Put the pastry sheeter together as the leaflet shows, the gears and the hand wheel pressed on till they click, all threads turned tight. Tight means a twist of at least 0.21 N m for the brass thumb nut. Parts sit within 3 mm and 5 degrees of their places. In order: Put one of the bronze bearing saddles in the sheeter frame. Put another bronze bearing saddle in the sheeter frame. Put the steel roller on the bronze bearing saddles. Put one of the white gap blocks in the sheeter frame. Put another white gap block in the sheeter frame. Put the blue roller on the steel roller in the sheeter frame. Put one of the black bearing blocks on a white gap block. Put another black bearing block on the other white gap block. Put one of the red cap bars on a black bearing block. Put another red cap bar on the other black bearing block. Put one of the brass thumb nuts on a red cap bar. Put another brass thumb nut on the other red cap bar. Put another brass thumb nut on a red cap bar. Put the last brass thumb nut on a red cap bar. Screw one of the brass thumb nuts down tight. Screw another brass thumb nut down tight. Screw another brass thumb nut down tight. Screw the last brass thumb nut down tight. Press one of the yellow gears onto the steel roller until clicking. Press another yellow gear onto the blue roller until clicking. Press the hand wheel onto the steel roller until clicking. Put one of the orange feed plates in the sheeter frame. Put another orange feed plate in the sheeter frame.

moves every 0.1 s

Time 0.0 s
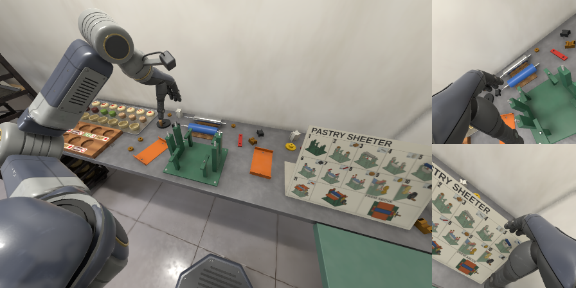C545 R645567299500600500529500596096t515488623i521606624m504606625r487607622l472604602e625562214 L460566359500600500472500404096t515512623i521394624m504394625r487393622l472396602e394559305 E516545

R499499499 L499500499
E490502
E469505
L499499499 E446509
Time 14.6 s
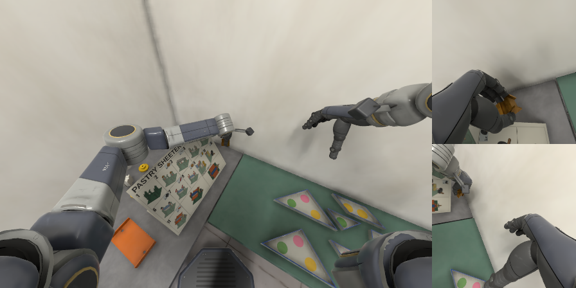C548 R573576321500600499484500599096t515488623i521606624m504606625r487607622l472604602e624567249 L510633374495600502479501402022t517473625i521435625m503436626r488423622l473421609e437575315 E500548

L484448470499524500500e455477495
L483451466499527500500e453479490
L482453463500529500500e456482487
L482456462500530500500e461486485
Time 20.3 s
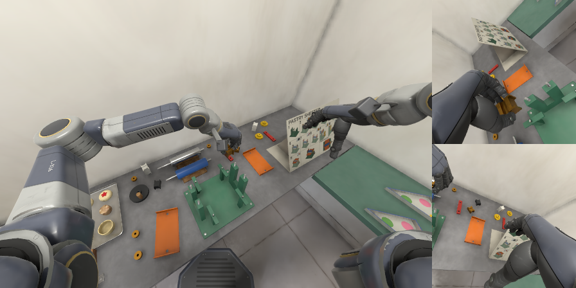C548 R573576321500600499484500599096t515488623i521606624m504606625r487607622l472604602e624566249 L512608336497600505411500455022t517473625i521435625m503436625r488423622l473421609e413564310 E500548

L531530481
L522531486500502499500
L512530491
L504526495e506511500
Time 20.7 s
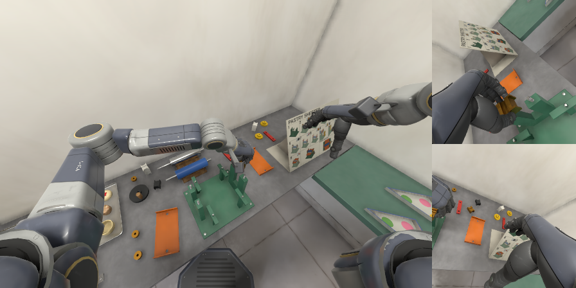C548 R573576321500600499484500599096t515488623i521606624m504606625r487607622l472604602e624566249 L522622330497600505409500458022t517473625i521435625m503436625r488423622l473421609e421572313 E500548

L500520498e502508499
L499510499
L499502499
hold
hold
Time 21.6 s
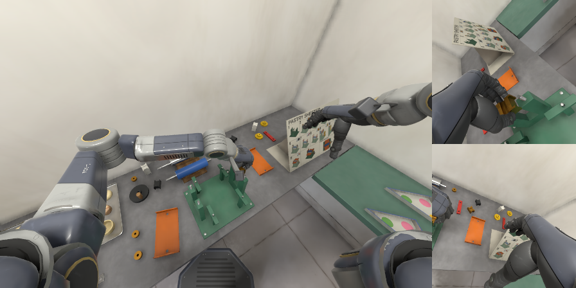C548 R573576321500600499484500599096t515488623i521606624m504606625r487607622l472604602e624567249 L523629329497600506409500458022t517473625i521435625m503436625r488423622l473421609e422575312 E500548

L499504499
L499504499
L499502499
hold
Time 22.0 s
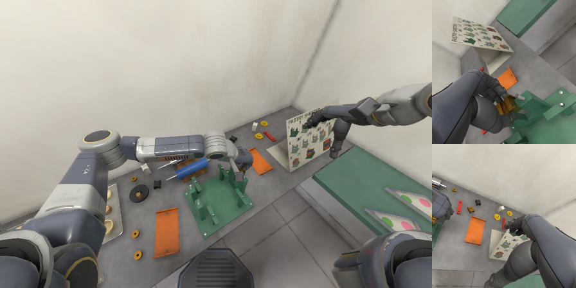C548 R573576321500600499484500599096t515488623i521606624m504606625r487607622l472604602e624567249 L523630329497600506409500458022t517473625i521435625m503436625r488423622l473421609e422576312 E500548

hold
L499506499
L499513499
L499520499
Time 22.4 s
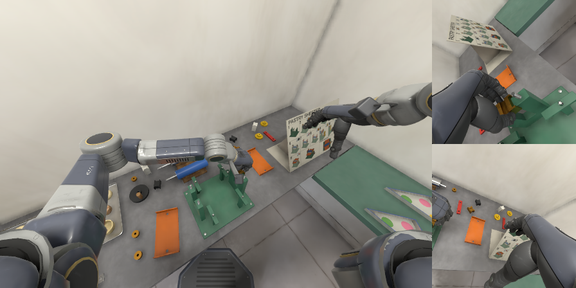C548 R573576321500600500484500599096t515488623i521606624m504606625r487607622l472604602e624567249 L523633329497600506409500458022t517473625i521435625m503436625r488423622l473421609e422578312 E500548

L499524499e504510498
L499526499
L499525499501500500500
L499520499
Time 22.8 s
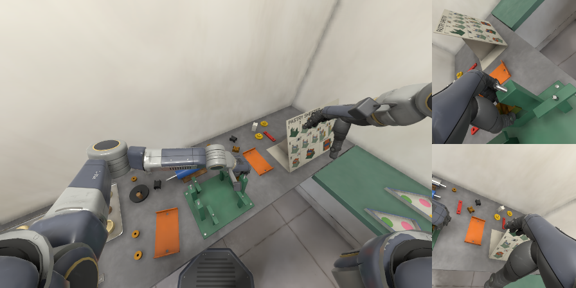C548 R573576321500600499484500599096t515488623i521606624m504606625r487607622l472604602e624567249 L523646329497600506409500458022t517473625i521435625m503436625r488423622l473421609e423584310 E500548

L499514499
L499507499500500500500
L499501499
hold
hold
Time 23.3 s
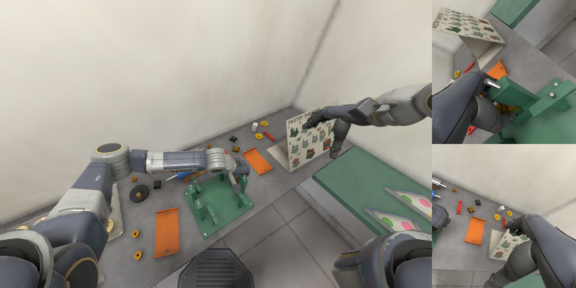C548 R573576321500600499484500599096t515488623i521606624m504606625r487607622l472604602e624567249 L523649330497600506409500458022t517473625i521435625m503436625r488423622l473421609e423586310 E500548

R494505506500501500500t500508501i500492501m500492500r500492500l500494503 Lt498498500i500501500m501500500
R489513514500503500500t500512501i500488501m500488500r500488500l500491505 Lt501500500i500501500m500501500
R485519522500504499500t500512501i500487501m500488500r500488500 Lt500501500i500499500m500499500r500498500l500498500
R481524528501505499500t500512500i500489500m500488500r500488500l501494503 Lt500502500i500497500m499498500r500497500l500497500
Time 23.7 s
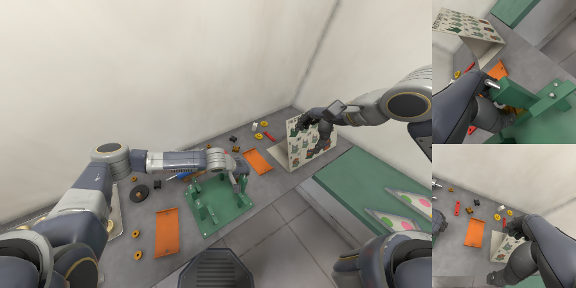C548 R569583329500600499488501599079t515500624i521593626m504594625r488595622l472596607e623567255 L523649330497600506409500458023t517474625i521435625m503436626r488422622l473420610e423586310 E500548

R477529535501506499500t500512500i500489500m500488500r500488500l501492503 Lt499506500i500493500m500492500r500493500l500493500
R474533539500507499500t500513500i500489500m500488500r500488500l501490502e487501540 L499498499t499507500i500492500m500490500r500494500l500493500
R473536541501508499500t500512500i500489500m500488500r500488500l500490501 L499489499m501492500r500498500l500497500
R472537543501508499500t500507500i500497500m500499500r500495500l500493500 L499478499t499502500r500502500l500502500
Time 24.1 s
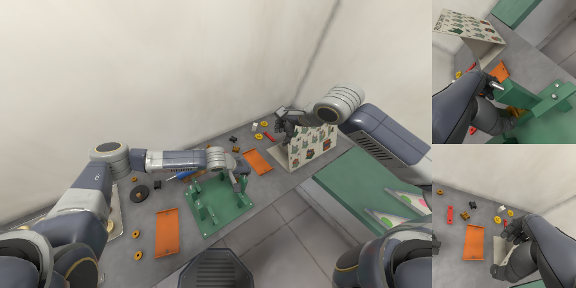C548 R558598347501600499499501600050t515515624i521579626m504580625r488580622l473584609e618569271 L524646330497600506409500458039t516481625i521427625m503426626r488417622l473414610e423585310 E500548

R472537543501508499500t502526495i500488498m500494498r500496500l500494500 L499467499r500505500
R472536543501508499500t500502500i500498500m500497500r500498500e471509542 L498458499t499500499r500506500l500505500e498476507
R472537543501508499500t501518496i500487498m500491499l500497500e467509540 L494448499500499500500r500506500l499504500e496469507
R472537543501508498500t499489502i500503501m500499501e463511538 L488443500500497500500l499504500e490469503
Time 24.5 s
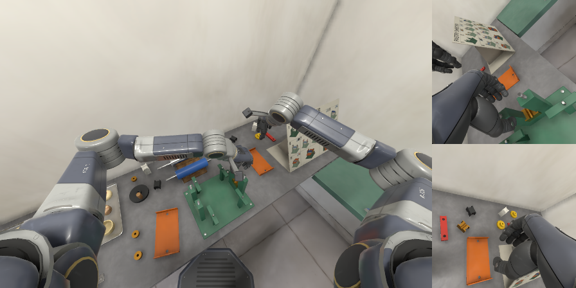C548 R546614366503600498511501599029t516529623i521570625m504574625r488577622l473579609e606573289 L522626330497600506410500457040t515481624i521426625m504425626r488423622l472419610e422575312 E500548

R472537543501508499500e459512535 L476446503499493500500l500504500e481472498
R472537543501508499500e456513532 L462453507499489499500e470477490
R473539542501508499500e453513529 L449466510499485499500e461484481
R474541539502508499500e451514524 L441478511499483499500e456491475
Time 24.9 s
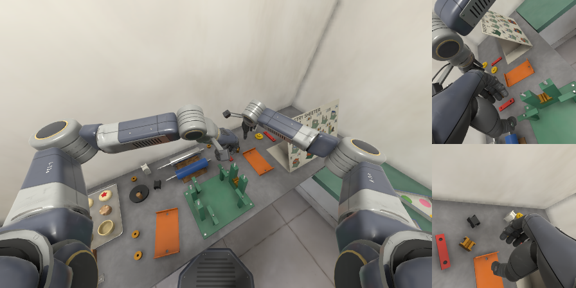C548 R535631385505600498522501598043t515518624i521576626m504576625r488577622l473579609e587578304 L504608334497600505420500441040t515481624i521426625m504425626r488425622l472423610e409565308 E500548

R479547532501507499500e453517517 L438486512499482499500e456496469
R485550523501505500500e459519510 L438490513499482499500e458499467
R492548514e469518504 L439492512499482499500e462500465
R497542506501501500500 L439492512499482500500e467499464
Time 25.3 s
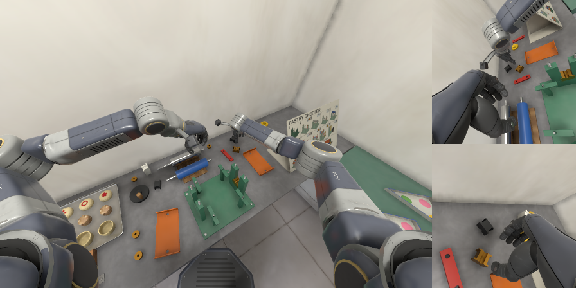C548 R530653394505600498528500596043t515518625i521576626m504576625r488577622l473579609e571585309 L477604339498600503439501421040t515481624i521426625m504425626r488425622l472423610e391564293 E500548

R500533501501501500500 L439491512499482500500e470499463
R501525500 L439491513499482499500e475500464
R501513499 L440492513499482499500e480501467
R501503499 L443492512499483500500e485500472
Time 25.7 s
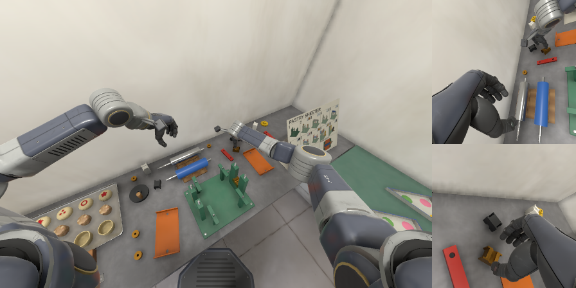C548 R529661395505600499528500596043t515518625i521576626m504576625r488577622l473579609e566589308 L451599346500600501462501407040t515481624i521426625m504425626r488425622l472423610e379563277 E500548

L450492510499485500500e489498477
L458493508500487500500e492496481
L468495506500490500500e496498489
L477497504500493500500e497499492
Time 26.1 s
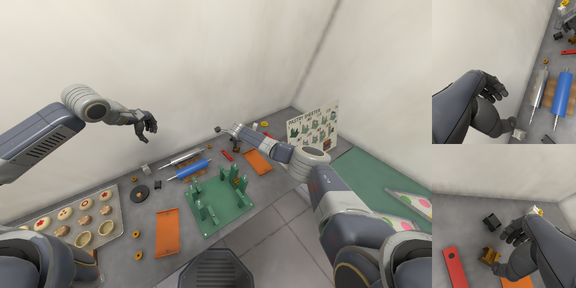C548 R530662395505600499528500596043t515518625i521576626m504576625r488577622l473579609e566590309 L435599349500600500478500402040t515481624i521426625m504425626r488425622l472423610e375563268 E500548

L488498502500496500500e499499497
Le501500502
R501501498
hold
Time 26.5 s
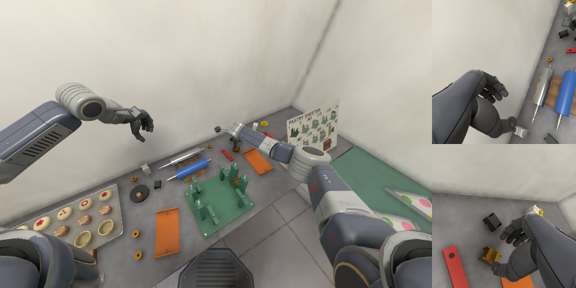C548 R530662395505600499528500596043t515518625i521576626m504576625r488577622l473579609e566590308 L431598350500600500482500402040t515481624i521426625m504425626r488425622l472423610e374563267 E500548

hold
hold
L502499499
R502499498 L503499499
hold
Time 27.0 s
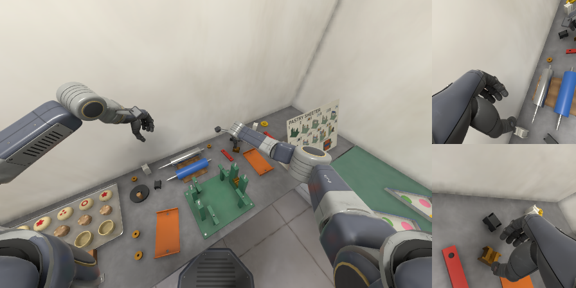C548 R530661395505600499528500596043t515518625i521576626m504576625r488577622l473579609e566590308 L432598350500600500482500402040t515481624i521426625m504425626r488425622l472423610e375563267 E500548

L502499498
hold
hold
R501506498
